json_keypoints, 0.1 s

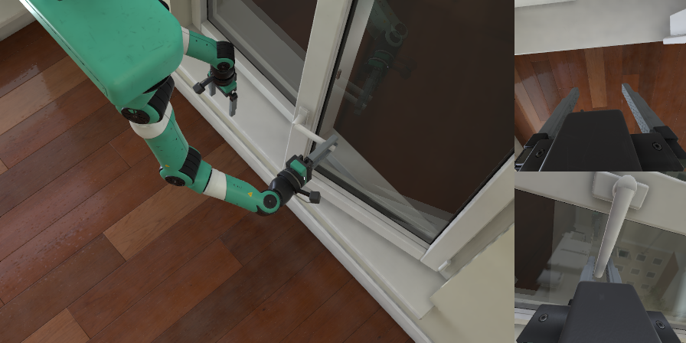R 398 -414 768, 100 5 2, -3 15 99, 19. L 331 -50 569, 0 0 -100, 0 -100 0, 80. Base. Camera -339 -827 2316, 31 28 -91, 75 -66 5
{"right": {"points": [277.7, -420.1, 765.5, 398.2, -416.7, 748.9, 396.9, -411.0, 787.9]}, "left": {"points": [331.5, -50.2, 689.3, 331.5, -100.3, 569.4, 331.5, -0.3, 569.3]}, "base": [0.0, 0.0, 0.000]}

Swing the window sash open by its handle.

{"right": {"points": [231.8, -455.1, 767.5, 350.5, -437.2, 757.7, 350.3, -435.8, 777.7]}, "left": {"points": [331.2, -50.2, 689.4, 331.1, -100.4, 569.5, 331.1, -0.4, 569.3]}}
